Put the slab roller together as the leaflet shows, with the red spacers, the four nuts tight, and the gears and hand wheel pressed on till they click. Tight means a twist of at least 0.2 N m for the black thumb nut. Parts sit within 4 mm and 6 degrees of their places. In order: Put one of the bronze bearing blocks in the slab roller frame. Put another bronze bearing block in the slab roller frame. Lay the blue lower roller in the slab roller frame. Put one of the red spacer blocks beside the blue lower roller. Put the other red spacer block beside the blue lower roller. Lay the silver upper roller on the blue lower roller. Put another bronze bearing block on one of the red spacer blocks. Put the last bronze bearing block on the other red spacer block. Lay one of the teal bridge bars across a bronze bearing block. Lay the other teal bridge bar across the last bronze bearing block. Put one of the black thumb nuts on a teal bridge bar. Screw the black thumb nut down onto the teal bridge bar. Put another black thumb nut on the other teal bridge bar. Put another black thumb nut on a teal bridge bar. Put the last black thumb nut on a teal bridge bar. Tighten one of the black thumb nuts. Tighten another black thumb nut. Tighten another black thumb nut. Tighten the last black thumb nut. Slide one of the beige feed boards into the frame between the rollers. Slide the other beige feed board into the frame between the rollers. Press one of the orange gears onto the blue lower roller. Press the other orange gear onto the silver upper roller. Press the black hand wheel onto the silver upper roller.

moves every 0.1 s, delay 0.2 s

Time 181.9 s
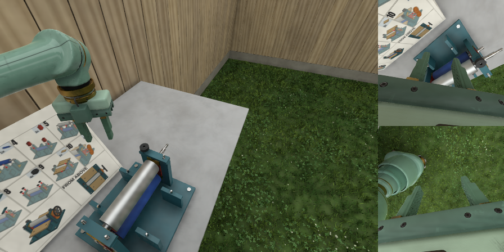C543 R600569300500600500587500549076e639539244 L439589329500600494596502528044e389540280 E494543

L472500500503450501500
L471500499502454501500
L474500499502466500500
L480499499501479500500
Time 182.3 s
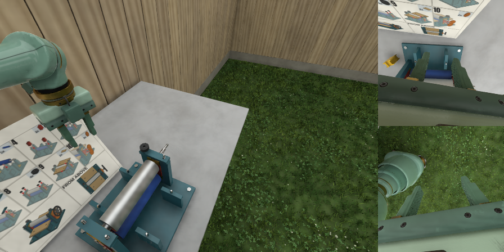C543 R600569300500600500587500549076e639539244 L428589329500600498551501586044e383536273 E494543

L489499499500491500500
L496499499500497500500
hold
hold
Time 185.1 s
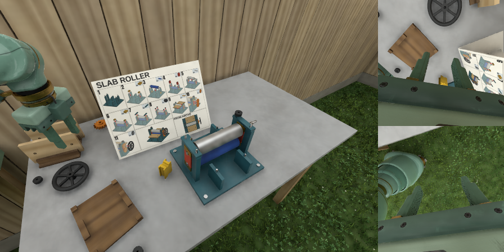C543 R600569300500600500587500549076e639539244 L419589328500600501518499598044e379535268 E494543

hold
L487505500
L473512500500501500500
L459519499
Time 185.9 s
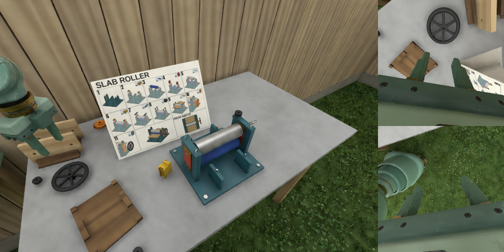C543 R600569300500600500587500549076e639539244 L399599328501600500518500598044e373542260 E494543

L449534497
L455533498
L464531498
L477525499
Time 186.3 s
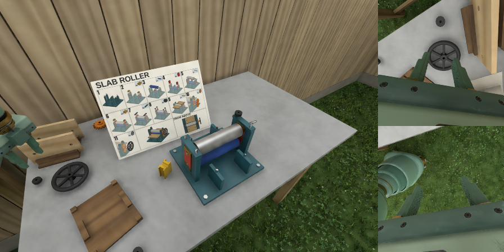C543 R600569300500600500587500549076e639539244 L380612327501600500518500598044e371547256 E494543

L488517500
L496509500
hold
hold
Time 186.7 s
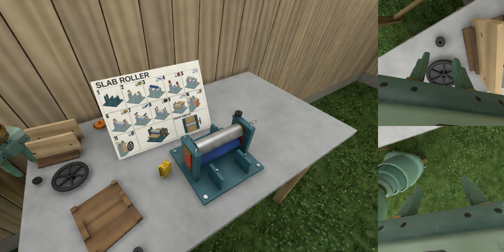C543 R600569300500600500587500549076e639539244 L371621326501600500519500598044e371551256 E494543

L500499500
L499501500500500501504
L497512499
L495524498e503506505
L494532499
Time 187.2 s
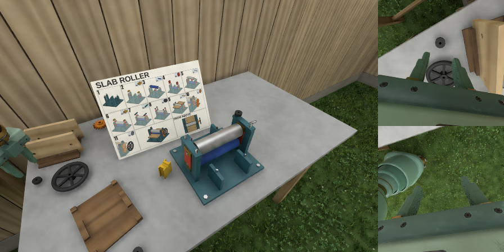C543 R600569300500600500587500549076e639539244 L371622326500600500518500598046e371551256 E494543

L495534499
L497531499
L499524499
L500513500
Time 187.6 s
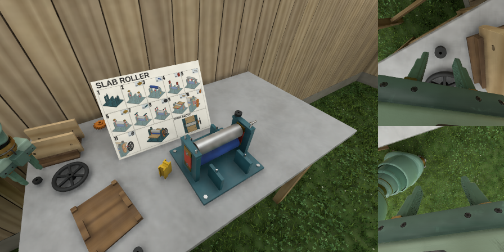C543 R600569300500600500587500549076e639539244 L369634326500600500519500598048e373556258 E494543

hold
hold
hold
hold
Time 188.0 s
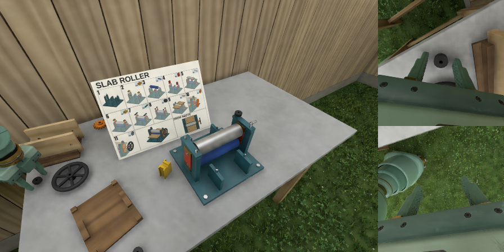C543 R600569300500600500587500549076e639539244 L368640326500600500519500598048e375559259 E494543

L500500499500500500471
hold
hold
hold
L500499500
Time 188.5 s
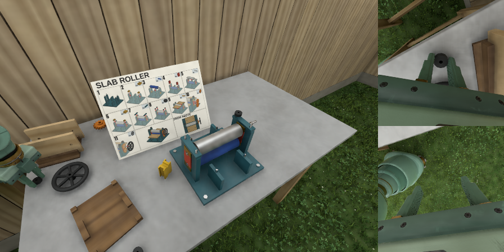C543 R600569300500600500587500549076e639539244 L368641326500600500519500598026e375559259 E494543

hold
L500497500500500500504
L501486500
L505473500500499500500
L520463500500494500500
L537459501500489500500
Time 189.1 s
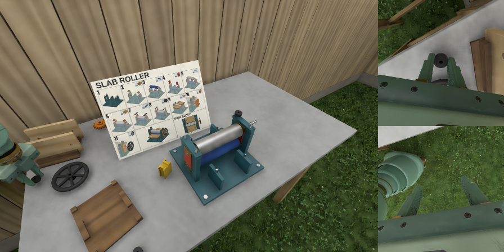C543 R600569300500600500587500549076e639539244 L369635326500600500518500598026e373556257 E494543

L550462502499485500500
L557467502499481499500
L561472502499478499500e506485515
L563474502499476499500e510484520
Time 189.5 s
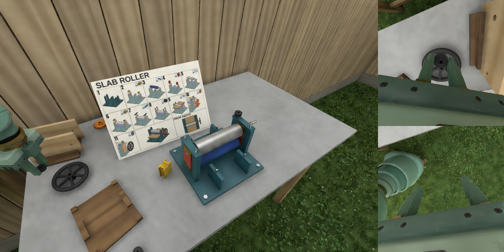C543 R600569300500600500587500549076e639539244 L385621327499600500501500600026e372551257 E494543

L565476502499474499500e514485524
L565478502499473499500e517486526
L565480501499472499500e521485529
L566480502499472499500
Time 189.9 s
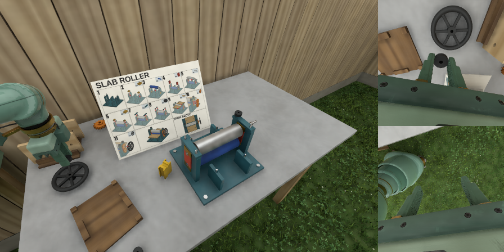C543 R600569300500600500587500549076e639539244 L410611328499600500466500594026e375545264 E494543

L566481502500471499500
L566482502500471499500
L565483502500471499500
L565484502499472499500
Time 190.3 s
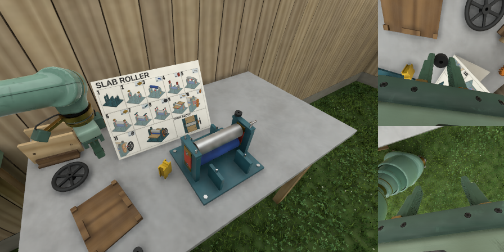C543 R600569300500600500587500549076e639539244 L437603329499600500431500573026e386538277 E494543

L566485502500473499500
L566486502500474499500
L566487502500475500500
L566488502500476499500
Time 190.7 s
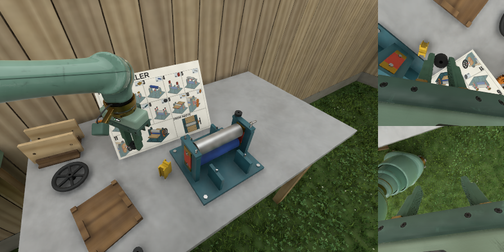C543 R600569300500600500587500549076e639539244 L468596330500600499407500536026e409529291 E494543

L565490502501479499500
L560492502501482499500
L548496501500488499500
L534500501500493499500
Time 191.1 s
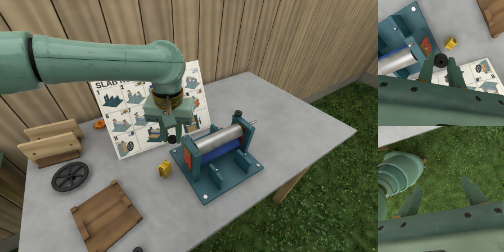C543 R600569300500600500587500549076e639539244 L492592331500600499400500509026e427524296 E494543

L522503501
L514504501
L507502500
L502501500500499500500
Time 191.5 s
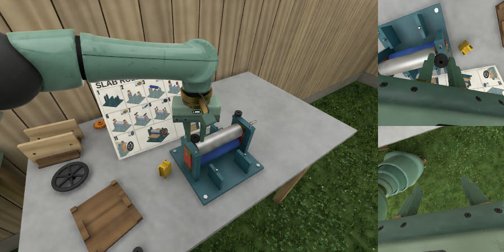C543 R600569300500600500587500549076e639539244 L506593332500600499400500500026e444525297 E494543

hold
hold
hold
L500499499
hold
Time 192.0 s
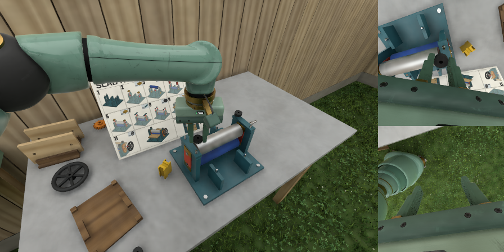C543 R600569300500600500587500549076e639539244 L506593332500600499400500499026e444525297 E494543

L499498499
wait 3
L499505496
L498510493499500500500
L498512492
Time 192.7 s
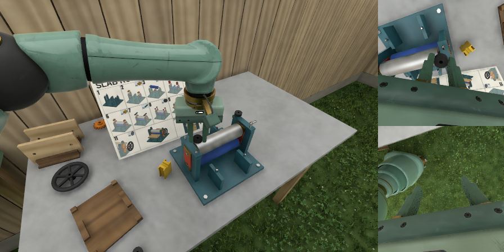C543 R600569300500600500587500549076e639539244 L506593332500600499400500499026e444525298 E494543

L499510494499500500500
L499506496
L500502498
L500500499
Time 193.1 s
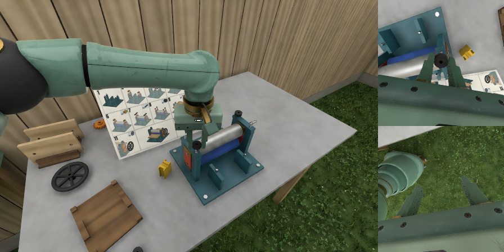C543 R600569300500600500587500549076e639539244 L505597329500600498400500499026e443527298 E494543

hold
hold
L500502500499500500500
L500504500
L500506499499500501500
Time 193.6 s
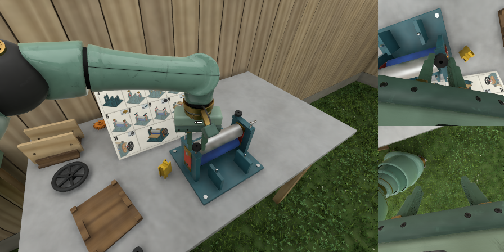C543 R600569300500600500587500549076e639539244 L505598329500600497400500499026e443527298 E494543

L499506499
L499506499
L500505500
L500503500
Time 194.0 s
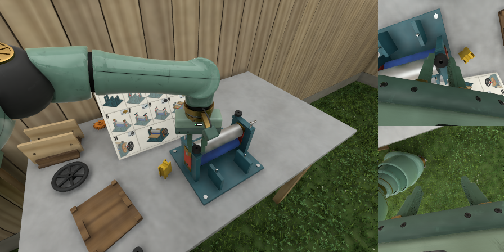C543 R600569300500600500587500549076e639539244 L505601329499600496400499499026e444529298 E494543

L500499499
hold
hold
hold
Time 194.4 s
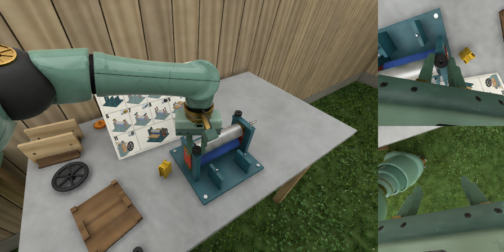C543 R600569300500600500587500549076e639539244 L505601328499600496400499499026e444529298 E494543

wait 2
L500499499500503499490
L499500499500520499500
L499500499500540498500
L499501499499552498500
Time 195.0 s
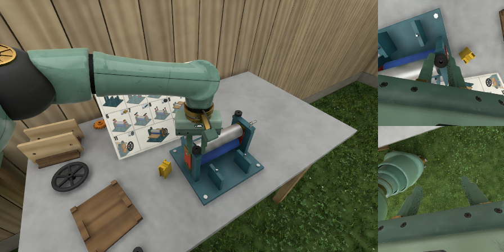C543 R600569300500600500587500549076e639539244 L505601329499600496400499500026e444529298 E494543

L500501499499555497500
L500500499499555497500
L499500499498555497500
L499500499498555497500
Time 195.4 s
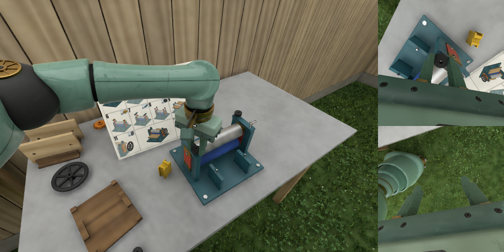C543 R600569300500600500587500549076e638539244 L505601329498600497428501569026e442537299 E494543

L499500499498555498500
L499500499498555498500
L499500499498554498500
L499500499498554498500
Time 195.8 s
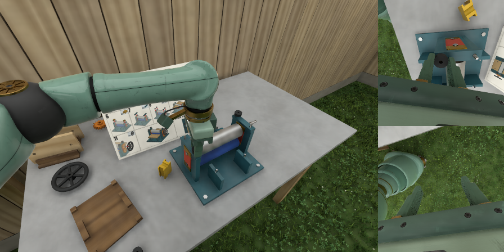C543 R600569300500600500587500549076e638539244 L505601329498600497499503600026e441544299 E494543

L499500499499555498500
L499500499499555499500
L499500499499555499500
L499500499499555498500
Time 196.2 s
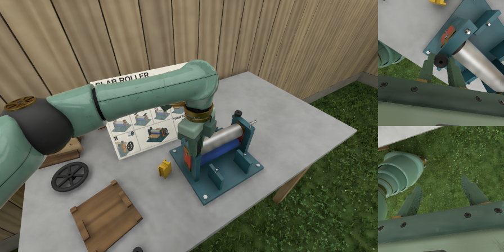C543 R600569300500600500587500549076e638539244 L505601329499600496562504578026e441549299 E494543

L499500499499554498500
L499500499500554497500
L499500499500555497500
L499500499500555497500
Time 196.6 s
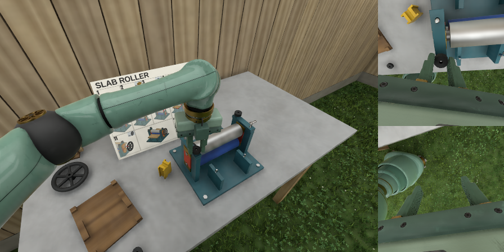C543 R600569300500600500587500549076e638539244 L505601329498600496600502501026e443556298 E494543

L499500499499555497500
L499500499499555497500
L499499499499555498500
L499500499499554498500
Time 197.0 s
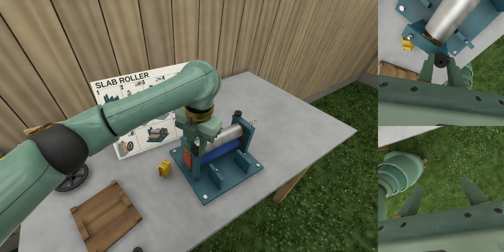C543 R600569300500600500587500549076e638539244 L505601329498600497578500437026e444561297 E494543

L499500498498552498500
L499500499498535498500
hold
L499500499499503500500
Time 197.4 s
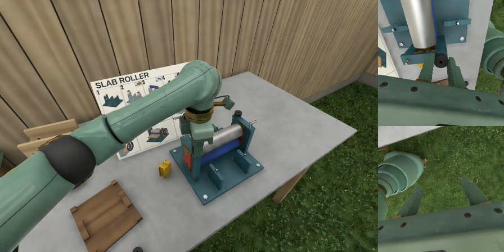C543 R600569300500600500587500549076e638539244 L505601329498600498511498401026e446566295 E494543

hold
hold
R491501505500500500472 L499500499499499500519
R481503511500499500500 L499498499
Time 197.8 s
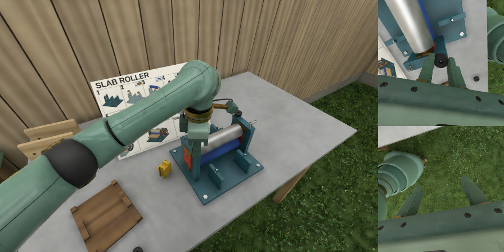C543 R600569300500600500587500549076e638539244 L505601329499600498498498400026e447567295 E494543

R466507516500495500500 L499486499
R454511517500491500500 L496473498
R443515513500487500500 L481468491500495500500
R436518508501484500500 L462471484500489500500e452468507
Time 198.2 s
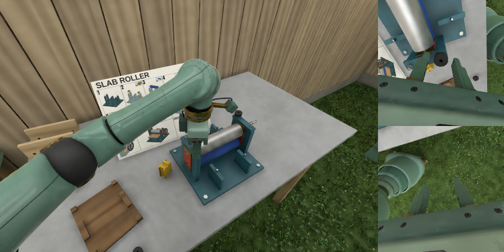C543 R593571304500600500586500551048e637538251 L505599329499600497498497400045e446566295 E494543

R433519503501481500500 L447477478500482501500
R432520500500480501500 L441481475499477501500
R434521498500479501500 L441484474499473500500
R434522495500479501500 L441486475499471500500
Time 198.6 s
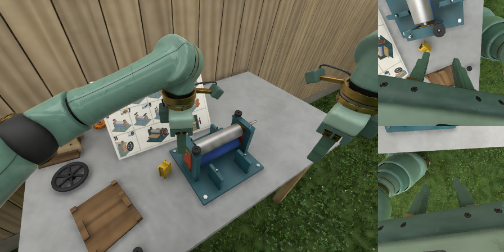C543 R568578308501600500573499568048e629537272 L492588323499600498512498401045e429554297 E494543

R434522493501478501500 L440488475499469501500
R434522491501477501500 L440488474499467501500
R435523489500476501500 L440489474499466501500
R436524488500477500500 L440489474499465500500
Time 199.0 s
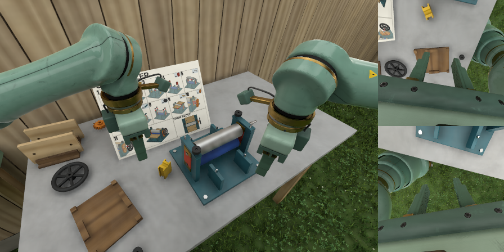C543 R541587306500600500549500587048e611541293 L468582313500600498550499413045e402545289 E494543

R436524486501477500500 L439489474499465500500
R436524484501477501500 L439490474500465501500
R437525482500478501500 L440490474500466501500
R439526481500479501500 L440490475499467500500
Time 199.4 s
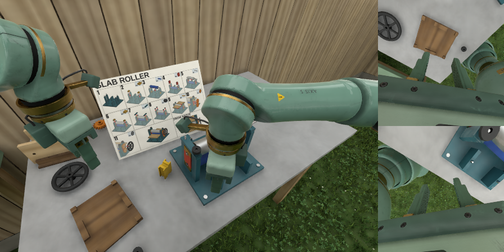C543 R511598301501600500514500599048e579546309 L440577301501600499588499453045e376536264 E494543

R440527478501480501500 L440490475499469500500
R443527474501481501500 L440491474500470501500
R448528470500483501500 L441491474500473501500
R456527467500486501500 L444491476500477500500
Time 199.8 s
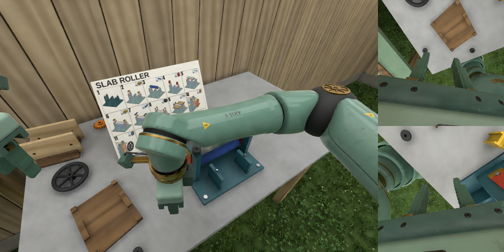C543 R486610292501600500485500599048e552552310 L415573291502600500600498496045e365536238 E494543

R472522470500490501500 L455493481499484500500
R486515476501494501500 L468495486499490501500
R497510482e492512495 L479496491
R500507486 L486497494500498501500
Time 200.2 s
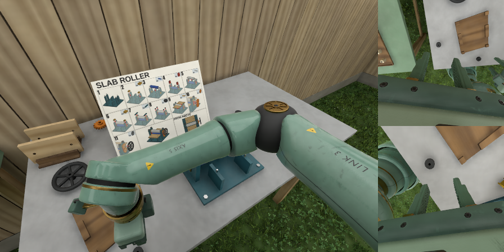C543 R471619281501600500469501595048e539556306 L397570283502600500597498523045e363538223 E494543

R501504492 L492499497
hold
hold
hold
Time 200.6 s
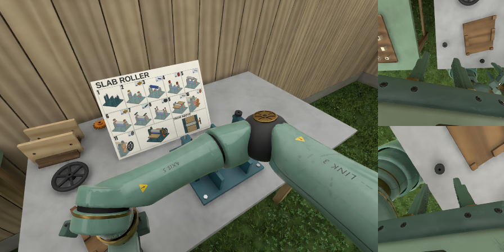C543 R470622275500600501467500594048e536560305 L390569280501600500596499527045e363539218 E494543

hold
hold
L501500500
hold
hold
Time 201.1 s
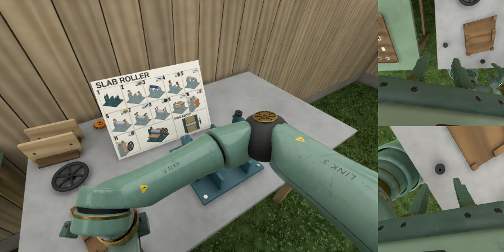C543 R470622275500600500467500594048e536560305 L390569280501600500596499527045e363539218 E494543

hold
R497511499
R494524498499500500500
R494532497
R496533498
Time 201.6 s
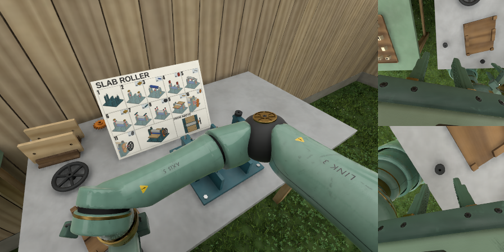C543 R469623275500600500467500594048e535561304 L390569280501600500596499527045e363539218 E494543

R498529499
R499523499
R500513499
hold
